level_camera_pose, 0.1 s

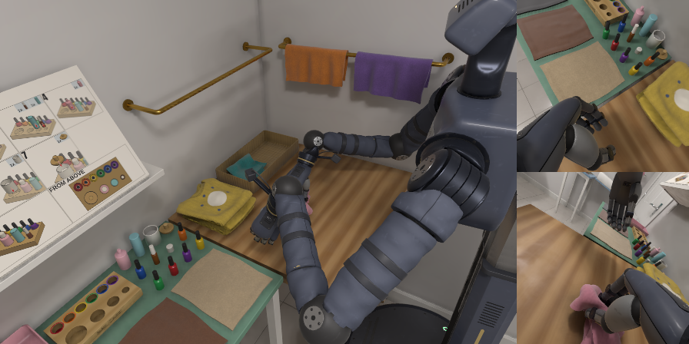R 73 811 943, -1 100 -8, -69 -7 -72, 6, tips 28 31 125, 21 56 127, 4 48 126, -12 43 119, -28 49 109. L -39 726 773, 6 68 73, 62 -60 51, 32, tips 15 -23 124, 21 -70 125, 4 -70 125, -13 -70 122, -28 -73 109. Base. Camera 858, -5 58 82, 100 8 0
R518703486499600492431493428006t500500500i500500500m500500500r500500500l500500500 L490682443506568573562440551032t500500500i500500500m500500500r500500500l500500500 B500500500

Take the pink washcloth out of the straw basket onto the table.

R518704485499600492431493428000t494548475i497470485m501487492r500501500l500501500
